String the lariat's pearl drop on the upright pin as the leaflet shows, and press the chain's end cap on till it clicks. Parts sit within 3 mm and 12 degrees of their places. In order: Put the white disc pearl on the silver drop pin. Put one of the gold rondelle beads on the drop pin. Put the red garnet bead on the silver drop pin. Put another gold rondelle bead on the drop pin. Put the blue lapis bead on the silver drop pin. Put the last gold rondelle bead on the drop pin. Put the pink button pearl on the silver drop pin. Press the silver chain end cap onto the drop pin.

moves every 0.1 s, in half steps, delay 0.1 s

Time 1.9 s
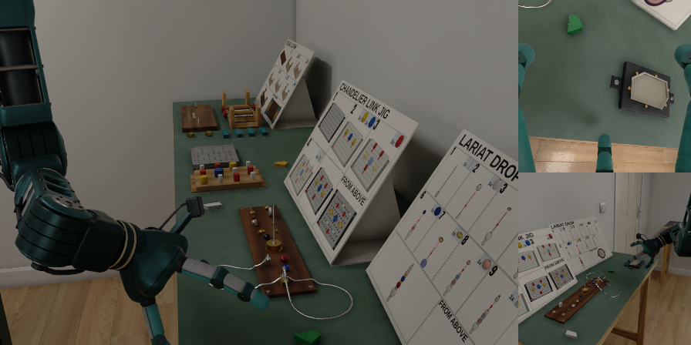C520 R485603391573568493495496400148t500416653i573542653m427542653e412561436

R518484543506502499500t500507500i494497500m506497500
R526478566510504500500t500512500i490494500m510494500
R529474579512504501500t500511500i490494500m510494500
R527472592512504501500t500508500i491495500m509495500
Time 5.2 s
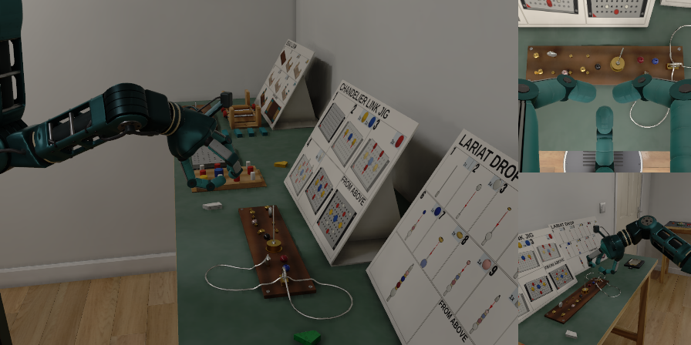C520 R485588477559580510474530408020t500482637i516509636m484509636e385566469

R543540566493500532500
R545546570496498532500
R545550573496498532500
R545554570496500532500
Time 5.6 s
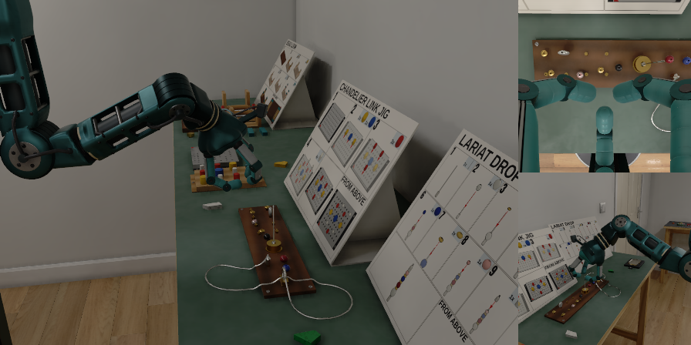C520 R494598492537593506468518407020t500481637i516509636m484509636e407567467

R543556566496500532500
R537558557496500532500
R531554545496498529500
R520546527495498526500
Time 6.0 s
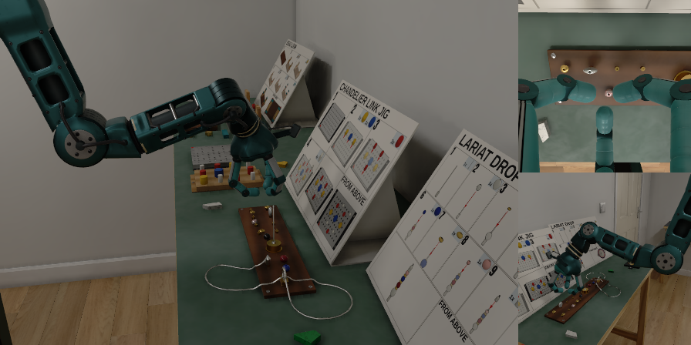C520 R501609504516599502465508407020t500481637i516509636m484509636e422563472

R509536514498500523500
R502522504499500514500
hold
R498500499
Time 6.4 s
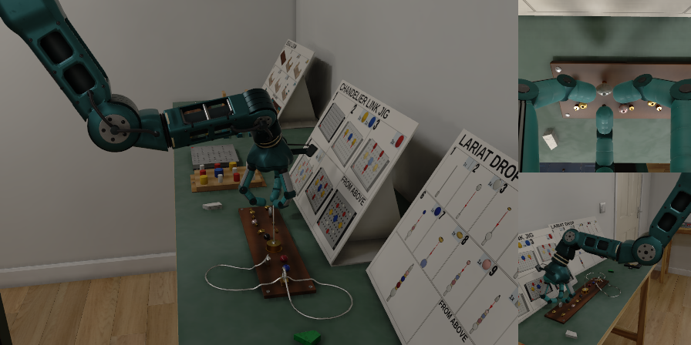C520 R503617508499600500465500406020t500481637i516509636m484509636e434559475

hold
R500502500
R503512500
R501522498501502498500
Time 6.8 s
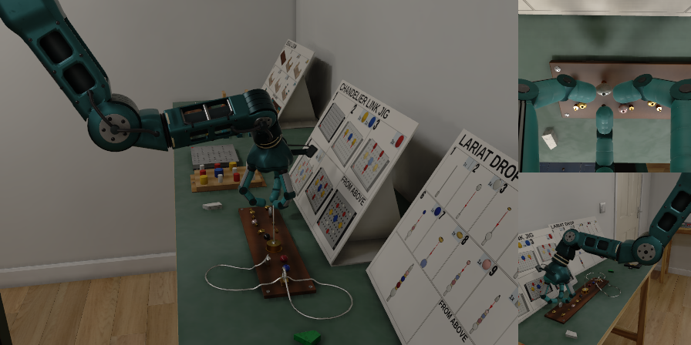C520 R503617508500600500465500406020t500481637i516509636m484509636e433559475

R501522498
R500516500
R500508500
hold
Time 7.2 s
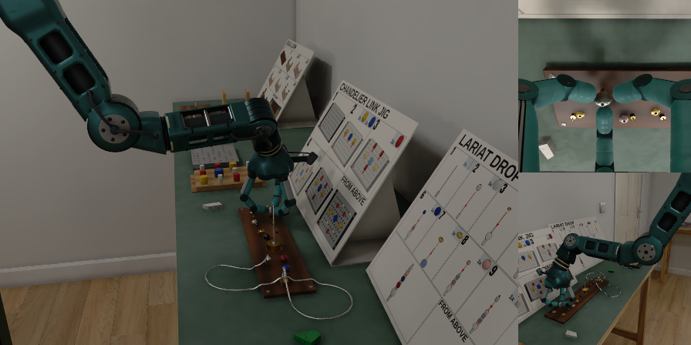C520 R504621508500600500465501407020t500481637i516509636m484509636e433559475

hold
hold
Rt500505500i496498500m504498500
hold
Rt500505500i496498500m504498500
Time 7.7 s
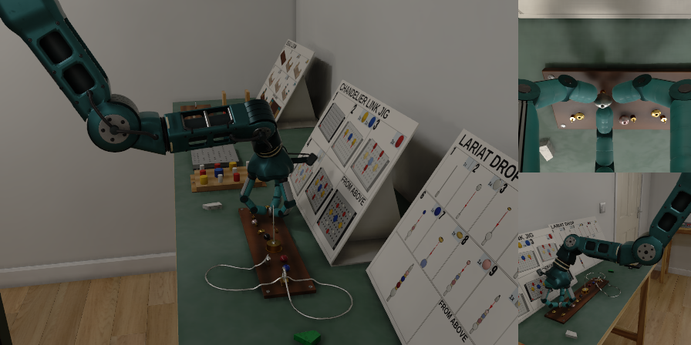C520 R503621508500600501465501406016t500484637i514508636m486508636e433559475

Rt500505500i496498500m504498500
Rt500505500i496498500m504498500
Rt500500499i496498500m504498500
Rt500501499i499499499m502499499
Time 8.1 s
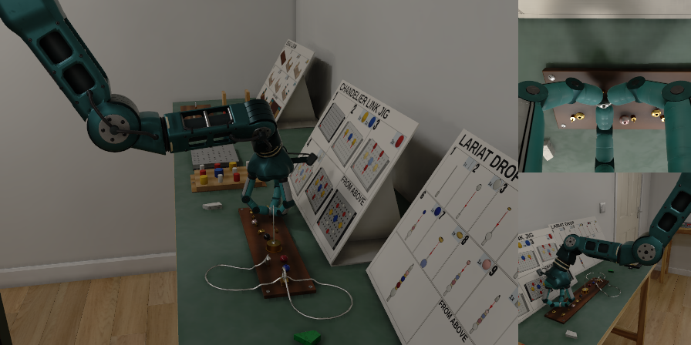C520 R504621508500600501465501406008t500489637i511506637m489506637e433559475

R500500500t500503497i496498496m504498496
R500492500t500504497
R501478498
R500460487500500497500
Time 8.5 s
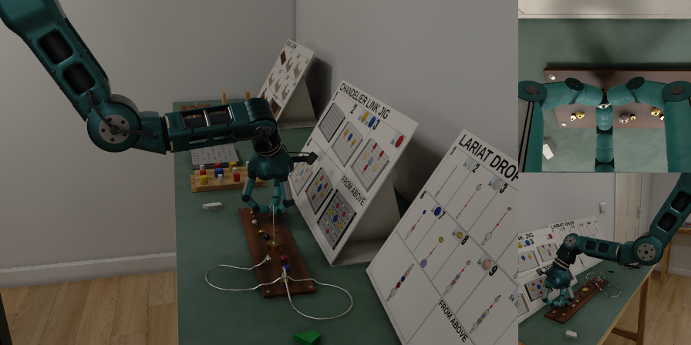C520 R504620508500600501465501407007t500489636i510506636m489506636e433559475

R501446468t500503498
R500438446501500496500
R502436427501500496500
R501440414501500496500
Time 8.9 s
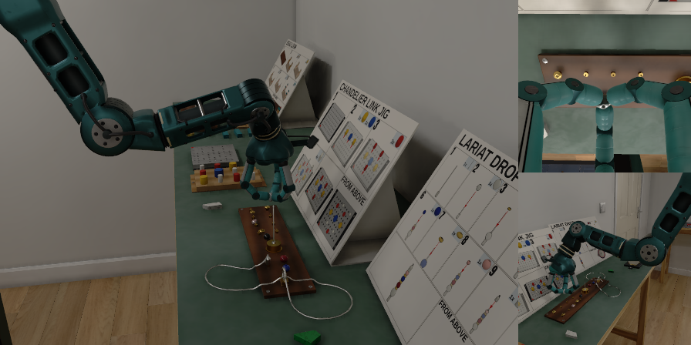C520 R504608500504600501465502406007t500489636i510506636m489506636e431560472

R502444410501500496500
R504454411
R503466418500500497500
R503480432500500497500
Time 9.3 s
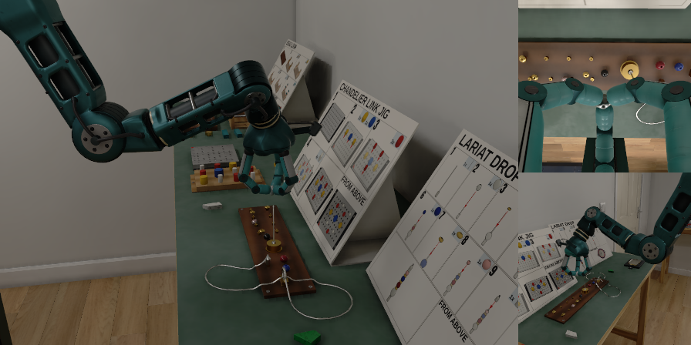C520 R504597481507600502465504407007t500489636i510506636m489506636e431560466

R500498453500500497500
R500508473500500497500
hold
hold
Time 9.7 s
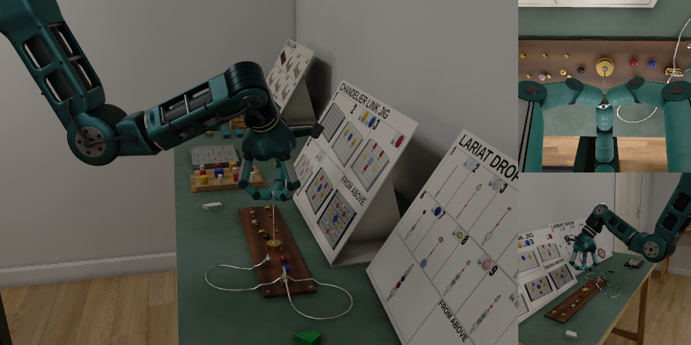C520 R505597472509600502465505407007t500489636i510506636m489506636e431560462

hold
R502504501
R500510500
R500514500
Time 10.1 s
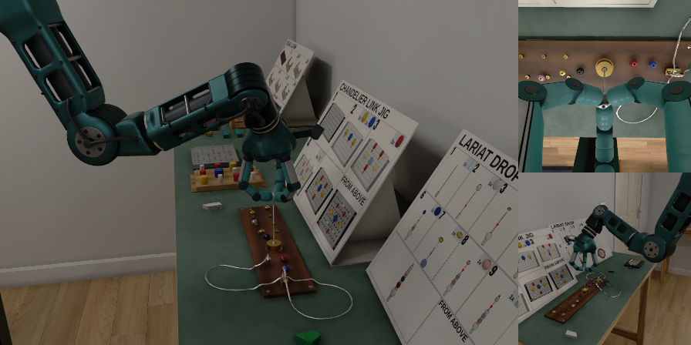C520 R505598473509600502465505407007t500489636i510506636m489506636e431560462

R500514500
R500510500
hold
hold
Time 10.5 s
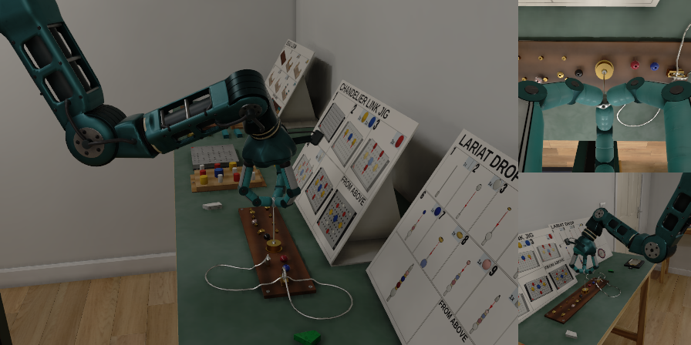C520 R505600473509600502465505407007t500489636i510506636m489506636e430561462

hold
R500512500
R500530500
R500548500
R500558500
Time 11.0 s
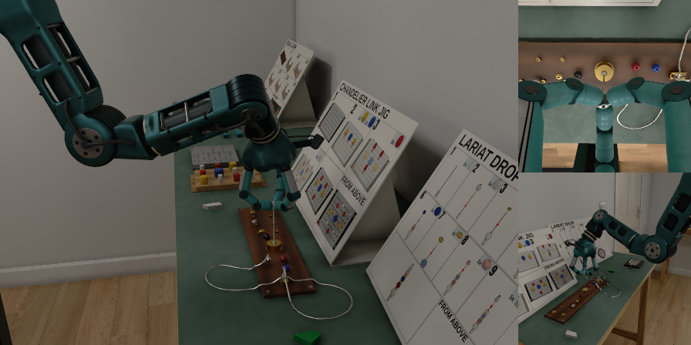C520 R505603472509600502465505407007t500489636i510506636m489506636e429561462

R500558500
R500552500
R500540500
R500526500
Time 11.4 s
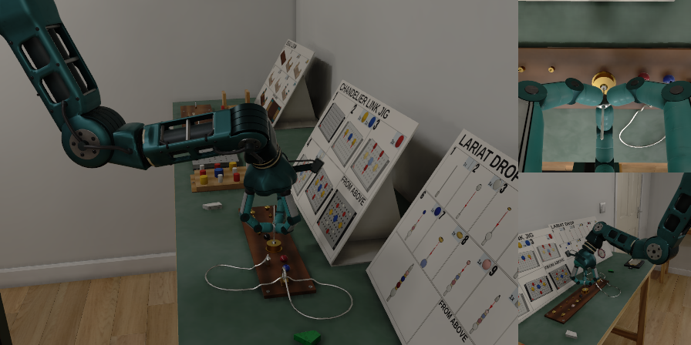C520 R505616472509600502465505407007t500489636i510506636m489506636e428561462

R500512500
hold
hold
hold
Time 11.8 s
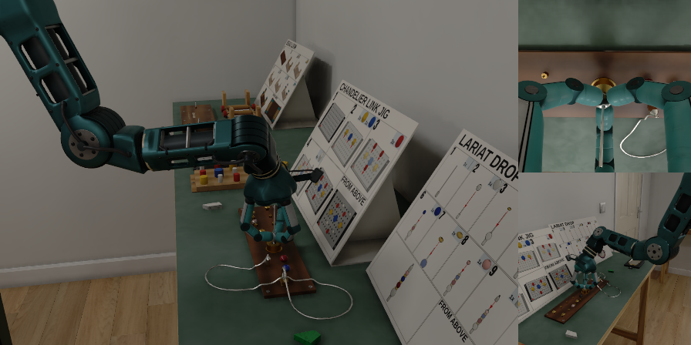C520 R505618472509600502465505407007t500489636i510506636m489506636e428562462

Rt500502499i497498498m503497498
Rt500501499i499499499m501499499
Rt500499500i501500500m499500500
Rt500498500i501501500m499501500
Rt500497500i502501500m498501500
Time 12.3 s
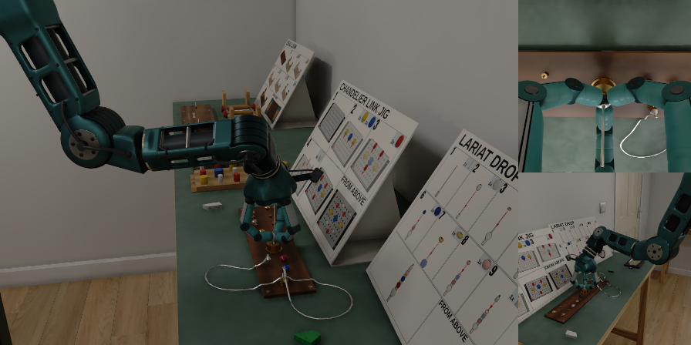C520 R505618472509600502465505407009t500488636i511506636m488507636e428562462

Rt500497500i503502500m498501500
Rt500495500i504503500m496502500
hold
Rt500497500
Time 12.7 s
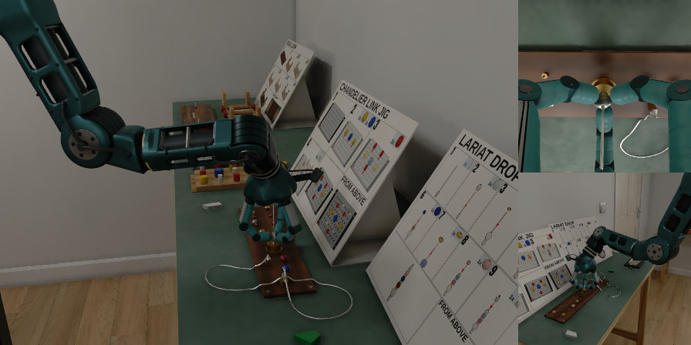C520 R505618472509600502465505407018t500483636i515508636m485509636e428562462

hold
Ri501501500
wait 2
R500472500500502500500
R500442500499504502500
R500414500500506503500
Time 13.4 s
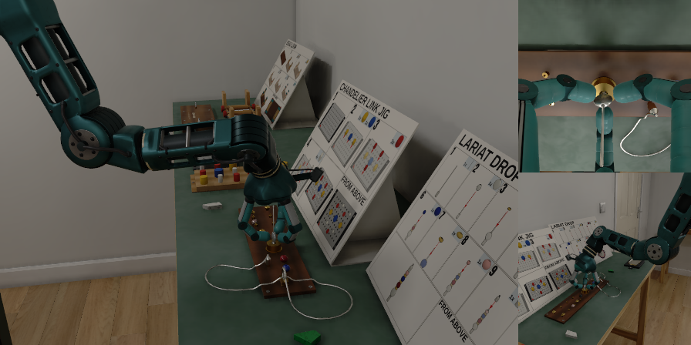C520 R505616472509600502464505407021t500481636i516509636m484509636e428562462

R500406507499506504500
R490434540499508504500
R479474579499508504500
R471510600501508506500
